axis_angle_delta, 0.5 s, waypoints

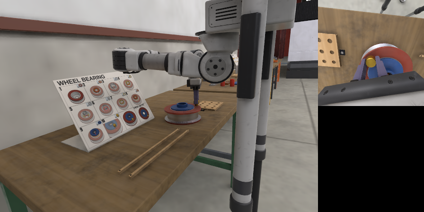R 426 -258 88, 0 0 -100, -32 95 0, 26. Base. Camera 37 624 324, 56 -79 -25, -82 -56 -7

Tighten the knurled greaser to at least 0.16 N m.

position: 0.0 0.0 0.0; rotation: 0.00 0.00 -1.00 63.7; gripper: 0.0
base: 0.0 0.0 0.0
